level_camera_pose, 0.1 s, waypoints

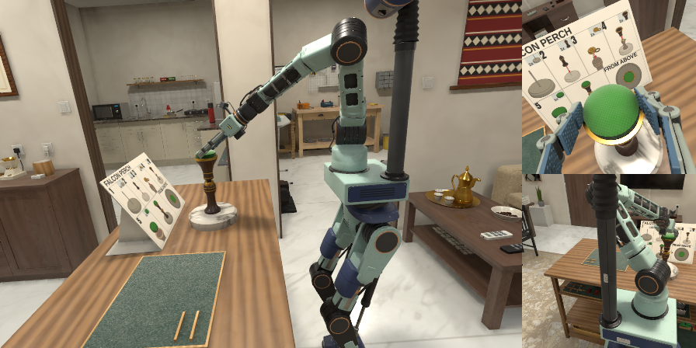R -225 229 1070, -76 62 18, 22 0 97, 76. Camera 525, -2 30 95, 100 6 0
R444557517424562518522500597076

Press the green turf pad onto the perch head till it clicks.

R444557517424562517521499598062
